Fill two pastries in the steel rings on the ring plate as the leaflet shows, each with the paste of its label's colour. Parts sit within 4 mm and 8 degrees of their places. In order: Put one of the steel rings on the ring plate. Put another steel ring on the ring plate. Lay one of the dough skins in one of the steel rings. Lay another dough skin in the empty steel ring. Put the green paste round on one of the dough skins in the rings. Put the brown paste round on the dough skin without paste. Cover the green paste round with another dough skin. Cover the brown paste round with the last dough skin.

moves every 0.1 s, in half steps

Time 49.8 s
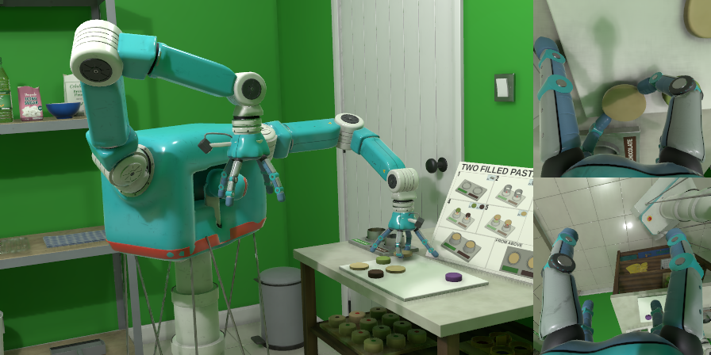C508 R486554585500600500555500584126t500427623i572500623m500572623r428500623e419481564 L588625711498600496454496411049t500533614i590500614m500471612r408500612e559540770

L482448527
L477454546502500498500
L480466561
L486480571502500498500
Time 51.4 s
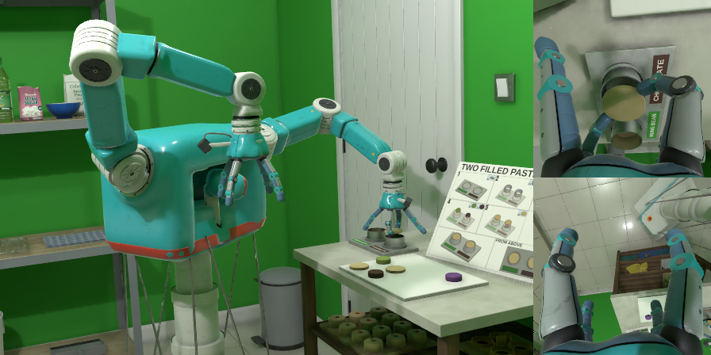C508 R486554586500600500555500584126t500427623i572500623m500572623r428500623e419481564 L589617744501600500454500411047t500532612i590500614m500471612r408500612e543528789

L500500500
L502506498
L502508498
L500508500
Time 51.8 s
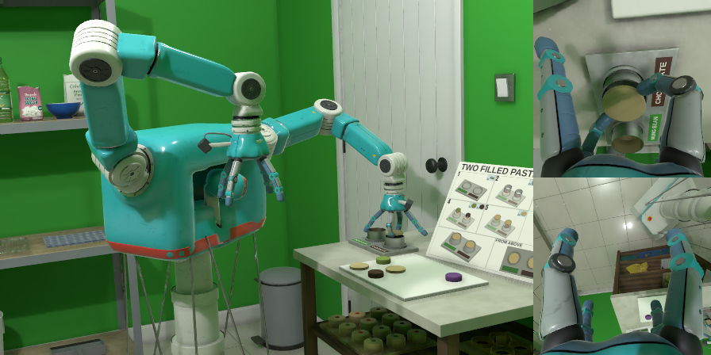C508 R486554586500600500555500584126t500427623i572500623m500572623r428500623e419481564 L589619744501600500454500411047t500532612i590500614m500471612r408500612e544529788

hold
L500500500
L500498500
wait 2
Lt500499500i502500499m500501500
Lt500501500i501500500m500501500
Lt500501501m500498500
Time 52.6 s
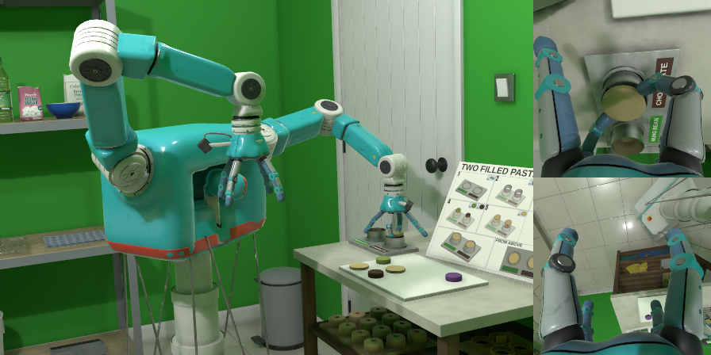C508 R486554586500600500555500584126t500427623i572500623m500572623r428500623e419481564 L589620744501600500454500411048t500532613i590500614m500471612r408500612e544529788

Lt500502502m500497501
Lt500504505m500495503
Lt500503503i502500498m500495504r499500499
Lt500501501i505500496r497500498
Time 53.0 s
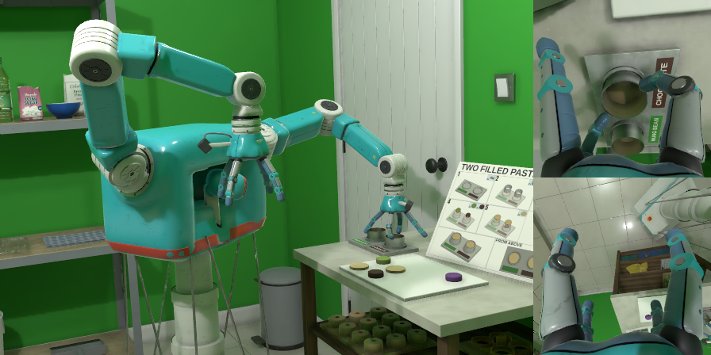C508 R486554586500600500555500584126t500427623i572500623m500572623r428500623e419481564 L589620744501600500454500411056t500536617i589500615m500466614r408500612e544529788

Lt500499499i506500495
Li506500495
Lr498500499
L498492500i503500497
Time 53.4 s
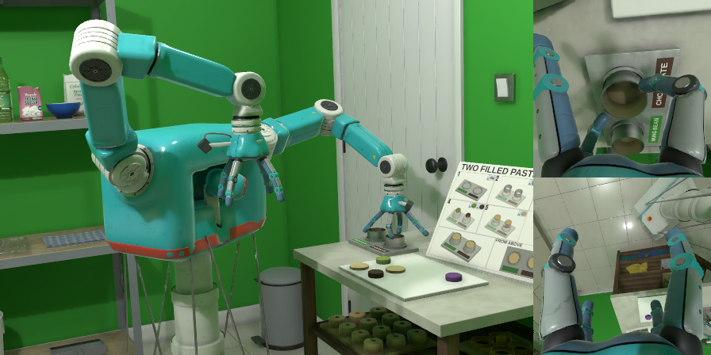C508 R486554586500600500555500584126t500427623i572500623m500572623r428500623e419481564 L589620744501600500454500411057t500535616i593500611m500465616r405500609e544529788

L496480499i503500497r499500499
L486476491i503500497
L471482475
L459488456e506492491
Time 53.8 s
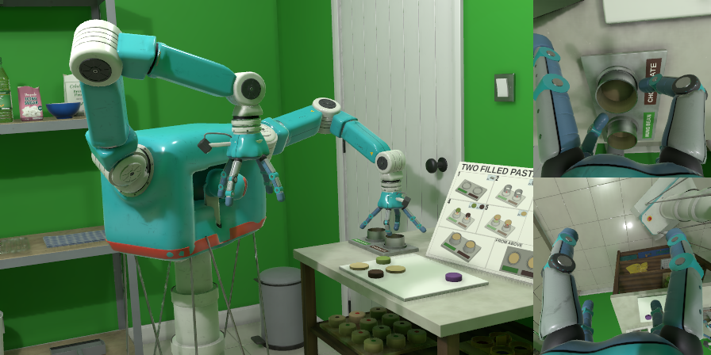C508 R486554586500600500555500584126t500427623i572500623m500572623r428500623e419481564 L586616741501600500454500411057t500535616i593500611m500465616r404500609e543528789

L455492437
L456494422
L458498415
L465500410
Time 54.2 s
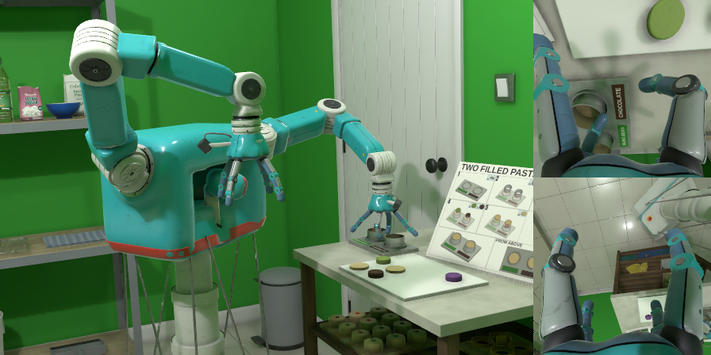C508 R486554586500600500555500584126t500427623i572500623m500572623r428500623e419481564 L577615725501600500454500411057t500535616i593500611m500465616r404500608e548529784

L474502408
L482506414
L493512429
L501516451
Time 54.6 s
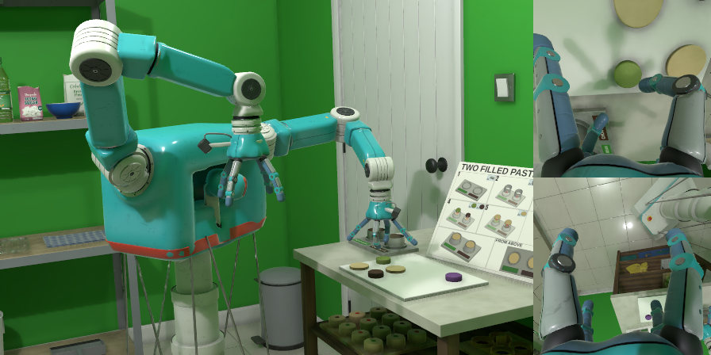C508 R486554585500600500555500584126t500427623i572500623m500572623r428500623e419481564 L573617707500600500454500411057t500535616i593500611m500465616r404500608e558535772

L502516472
L501512488
hold
hold
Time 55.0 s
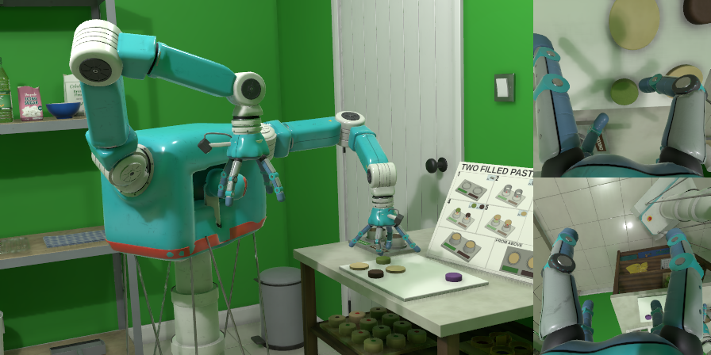C508 R486554586500600500555500584126t500427623i572500623m500572623r428500623e419481564 L573620702500600500454500411057t500535616i593500611m500465616r404500608e560538768

hold
L495508503t500499500i503500497m500502500
L495518505t500495499i502500498m500508498r502500502
L495524503t500499499i503500497m500502499r499500500
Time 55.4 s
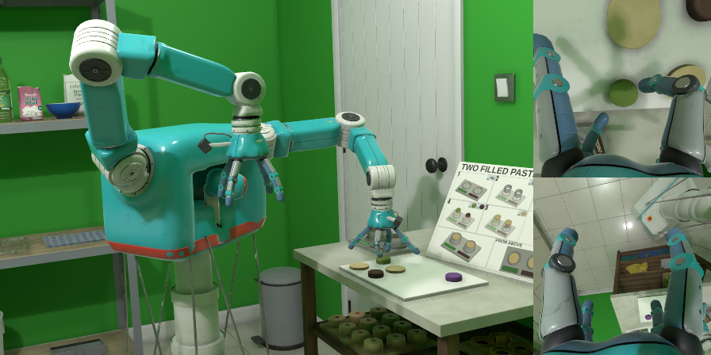C508 R486554586500600500555500584126t500427623i572500623m500572623r428500623e419481564 L573622703500600500454500411055t500534616i593500611m500465616r404500609e560539768

L498528502t500495498i502500498m500507498r502500502e504512493
L498524500t500492496i499500500m500511495r505500504e504510493
L500514500t500502499i504500497m500497499r500500499e504504493
Lt500505501e500504498
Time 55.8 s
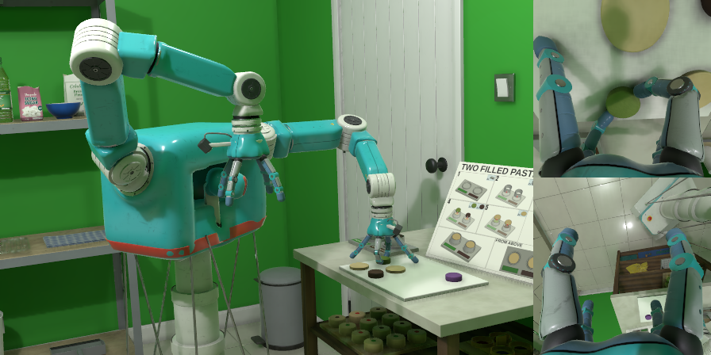C508 R486554586500600500555500584126t500427623i572500623m500572623r428500623e419481564 L572628703500600500454500411039t500527612i591500613m500475612r409500613e561541767

Li507500494m500492502r496500497
Li503500497
Li502500498r497500497
Lt500495497m500504497r497500497
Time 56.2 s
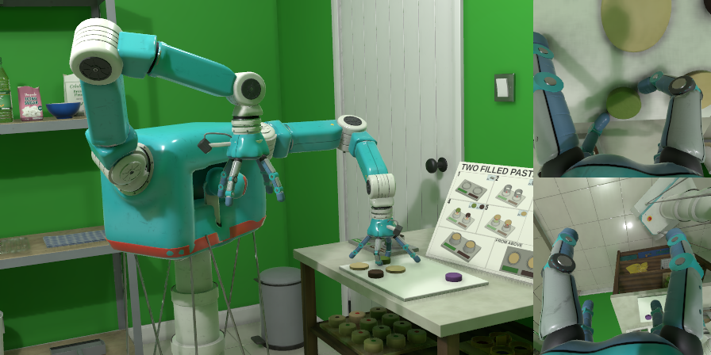C508 R486554586500600500555500584126t500427623i572500623m500572623r428500623e419481564 L573628703500600500454500411053t500533614i595500609m500467614r406500611e560542767

Lt500494497m500510497
Lm500504498
Lm500504499
Lm500503500
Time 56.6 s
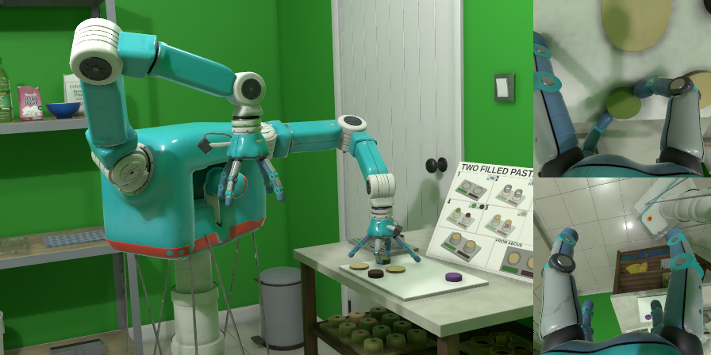C508 R486554586500600500555500584126t500427623i572500623m500572623r428500623e419481564 L572628703500600500454500411041t500528611i596500609m500474611r404500608e560541767

hold
Lm500504499
Li498500502r502500502
Lt500498499i500500501r500500501
Li498500502r502500502
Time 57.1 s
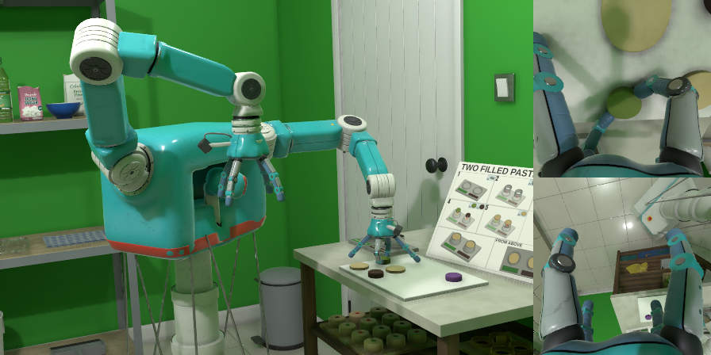C508 R486554586500600500555500584126t500427623i572500623m500572623r428500623e419481564 L573628703500600500454500411037t500527611i596500609m500477611r404500609e560541767

Li499500501r502500502
L498486500i499500501
L500472502
L501458513
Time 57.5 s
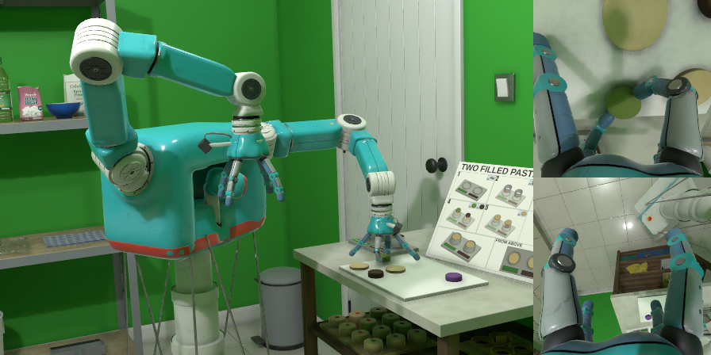C508 R486554585500600500555500584126t500427623i572500623m500572623r428500623e419481564 L573625703500600500454500411036t500527611i595500610m500477611r406500611e560540768

L500452527i499500501
L503456552
L508464576
L508476590t500499500
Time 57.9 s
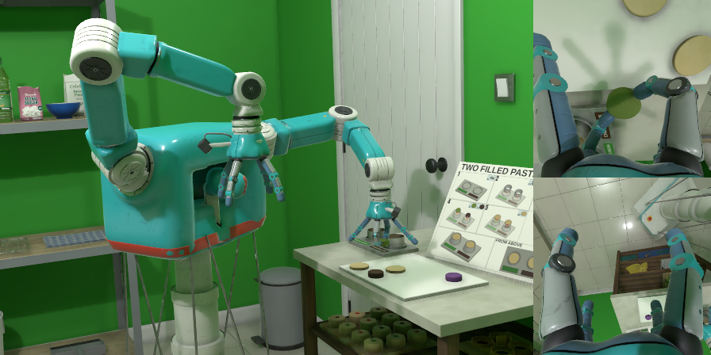C508 R486554585500600500555500584126t500427623i572500623m500572623r428500623e419481564 L574616714501600500454500411036t500526611i594500611m500477611r406500611e554533777

L509486596m500502499
L509494598502500502500
L508496600
L508498600
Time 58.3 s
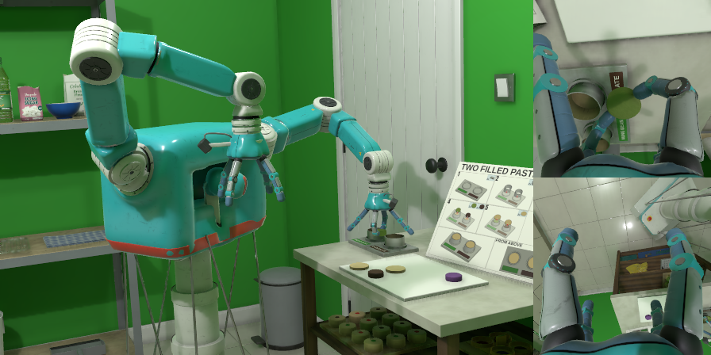C508 R486554586500600500555500584126t500427623i572500623m500572623r428500623e419481564 L576615735500600500454500411036t500526611i594500611m500477611r406500611e543526789

L509498598
L509498596
L510500594
L508500584
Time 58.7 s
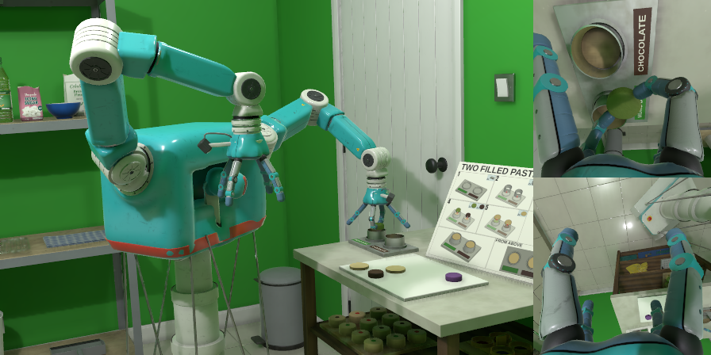C508 R486554586500600500555500584126t500427623i572500623m500572623r428500623e419481564 L578615754500600500454500411036t500526611i594500611m500477611r406500611e533520796

L505502567
L504504546
L502504527
L501500513
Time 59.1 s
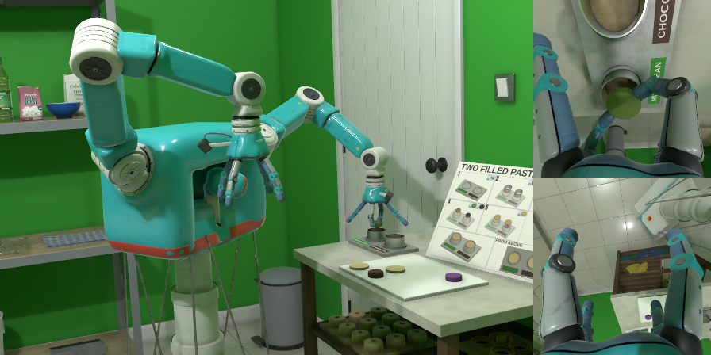C508 R486554586500600500555500584126t500427623i572500623m500572623r428500623e419481564 L579616767500600500454500411035t500526611i594500611m500477611r406500611e530519797

Lt500498500
hold
hold
hold
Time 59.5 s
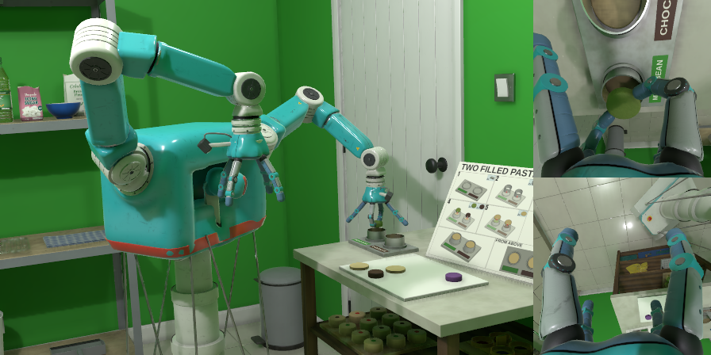C508 R486554586500600500555500584126t500427623i572500623m500572623r428500623e419481564 L579616768500600500454500411035t500526611i594500611m500477611r406500611e530519797

hold
L498500498
hold
L500498500
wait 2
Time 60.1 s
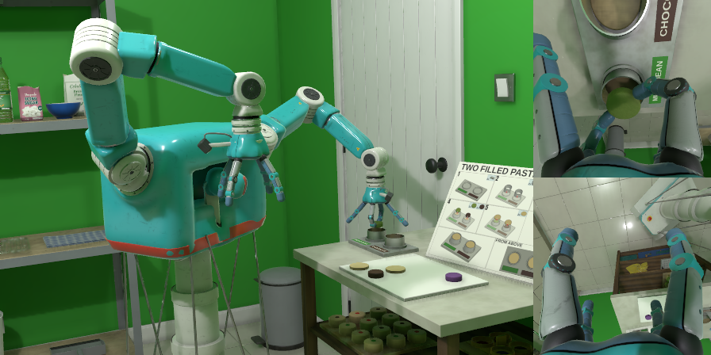C508 R486554586500600500555500584126t500427623i572500623m500572623r428500623e419481564 L579616767500600500454500411035t500525611i594500611m500477611r406500611e530519797

L500506502
L499514504
L500514502
L500510502
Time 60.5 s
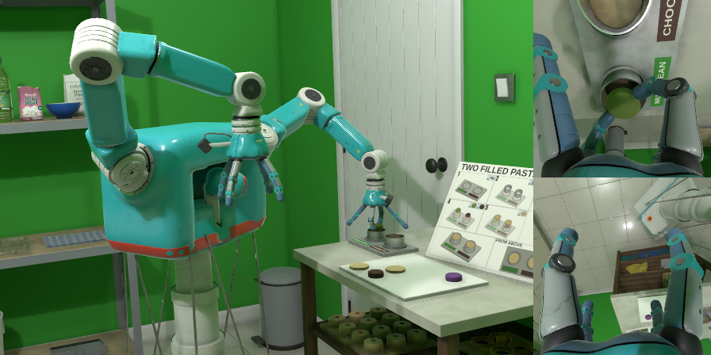C508 R486554586500600500555500584126t500427623i572500623m500572623r428500623e419481564 L579619768500600500454500411034t500525611i594500611m500477611r406500611e531520797

hold
L498500500
hold
hold
Lm500501500
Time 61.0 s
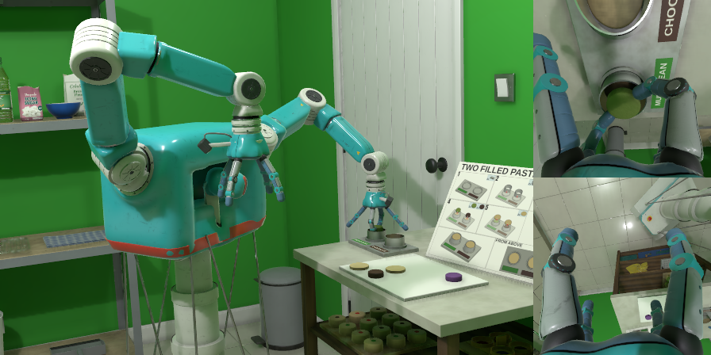C508 R486554586500600500555500584126t500427623i572500623m500572623r428500623e419481564 L579620768500600500454500411034t500525611i594500611m500477611r406500611e531520797

Lt500499500
Lt500501500m500499500
Lt500503500m500498500
Lt500504500m500496500
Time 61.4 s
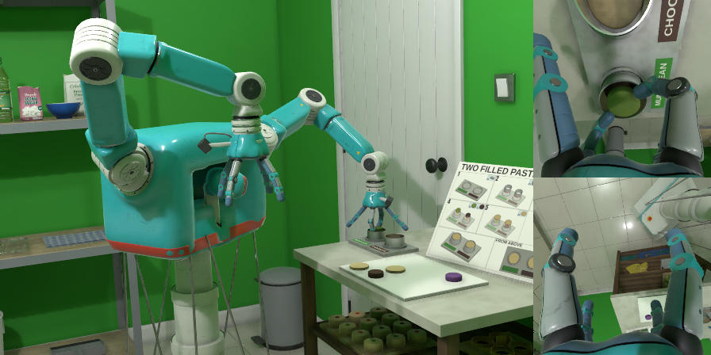C508 R486554586500600500555500584126t500427623i572500623m500572623r428500623e419481564 L579620768500600500454500411038t500527611i594500611m500476611r406500611e531520797

Lt500505500m500494500
Lt500503500i501500499r499500499
Lt500501500i502500498m500496500r498500498
hold
Li503500497r497500497
hold
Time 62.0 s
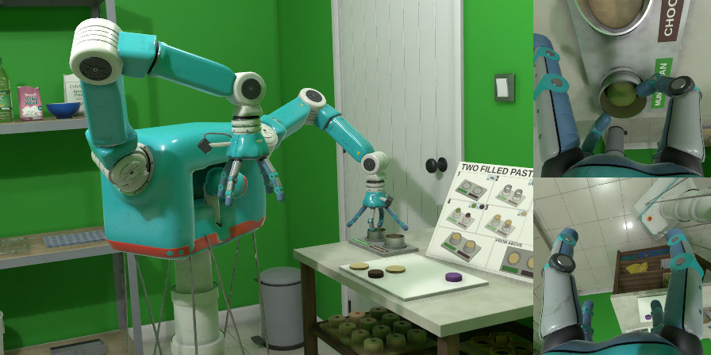C508 R486554586500600500555500584126t500427623i572500623m500572623r428500623e419481564 L579620768500600500454500411047t500530611i593500611m500470611r406500611e531520797

hold
L500484502t500504504m500491509
L501472504t500510510m500491510
L511474523t500511510m500491509
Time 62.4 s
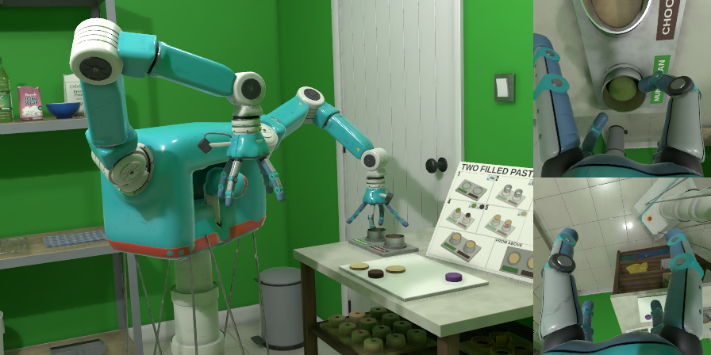C508 R486554586500600500555500584126t500427623i572500623m500572623r428500623e419481564 L580616769500600500454500411062t500537618i593500611m500462619r406500611e530519797

L523486542m500495505
L525498543
L518506531
L509514516
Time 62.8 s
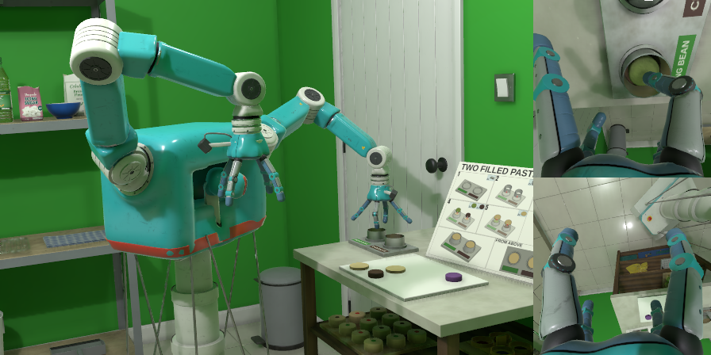C508 R486554586500600500555500584126t500427623i572500623m500572623r428500623e419481564 L585617776500600500454500411071t500542623i593500611m500458623r406500611e530519797

L503522507
L500520502
L498512502
hold
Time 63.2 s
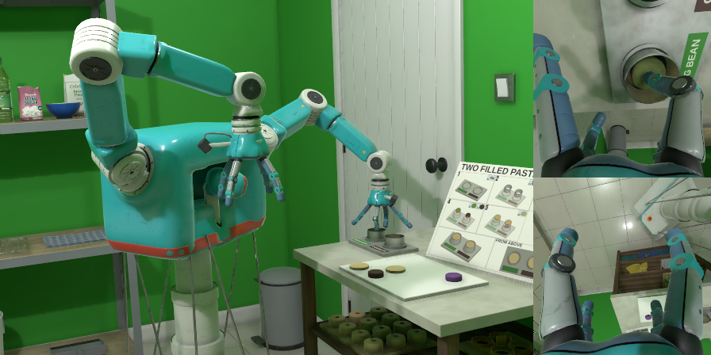C508 R486554585500600500555500584126t500427623i572500623m500572623r428500623e419481564 L585621777500600500454500411070t500542622i593500611m500458623r406500611e532521796

L495502503
L495500505
L494498507
L495496505t500500501
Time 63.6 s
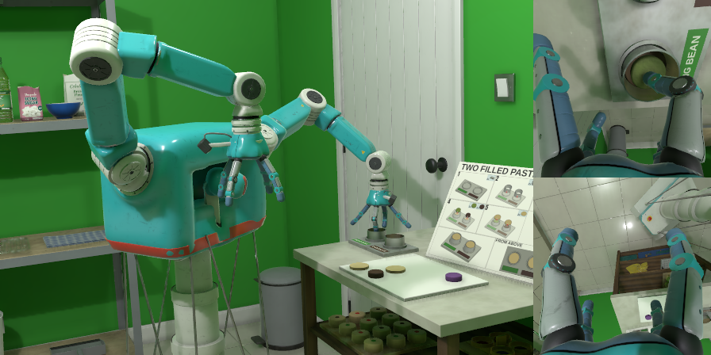C508 R486554586500600500555500584126t500427623i572500623m500572623r428500623e419481564 L584621778500600500454500411071t500542622i593500611m500458623r406500611e531521797

L498492502
L500480500
L500470500
L498478500
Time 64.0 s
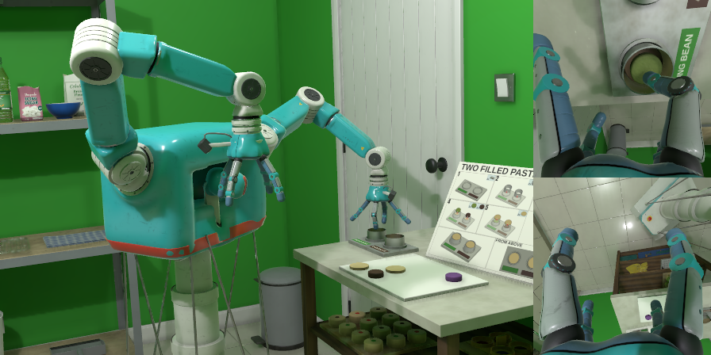C508 R486554586500600500555500584126t500427623i572500623m500572623r428500623e419481564 L584617778500600500454500411071t500542623i593500611m500458623r406500611e530519797

L498490500
hold
hold
L496498489500498500500t500496496m500504496
L494498474t500496495m500504495
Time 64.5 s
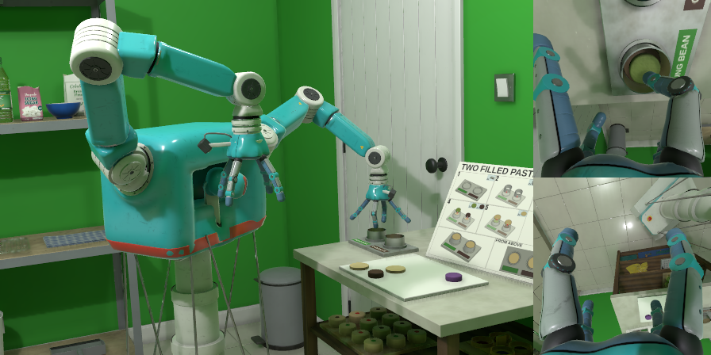C508 R486554586500600500555500584126t500427623i572500623m500572623r428500623e419481564 L583616777500600500455500411068t500541622i593500611m500459622r406500611e529519797

L493498459500496500500t500496495m500504495
L490496444t500496495m500504495
L485496429500496500500t500496497m500501500
L482496416498494500500t500494499i502500498m500509498r499500499
